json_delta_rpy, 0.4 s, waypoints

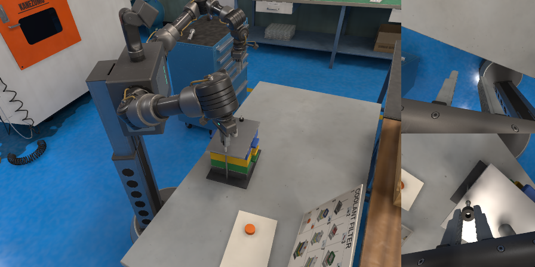R 390 -209 248, 0 0 -100, -48 88 0, 20. L 499 360 277, 0 0 -100, -35 -94 0, 35. Base. Camera 379 -1093 1041, -8 76 -64, 100 2 -9

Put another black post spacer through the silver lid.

{"right": {"position": {"x": 0.2, "y": -0.1, "z": -15.4}, "rotation": {"roll": 0.0, "pitch": -0.1, "yaw": 0.0}, "grip": 0.14}, "left": {"position": {"x": 0.0, "y": -0.3, "z": 0.1}}}
